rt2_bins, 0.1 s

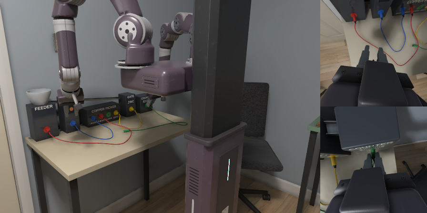R 556 -317 59, 55 0 -83, 1 -100 1, 12. L 395 274 164, 54 -19 -82, -33 -94 0, 27. Base. Camera -561 685 455, 69 -68 -26, -70 -71 0

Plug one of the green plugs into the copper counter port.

0 128 128 128 128 129 128 255 126 122 126 128 128 125 183 128 128 128
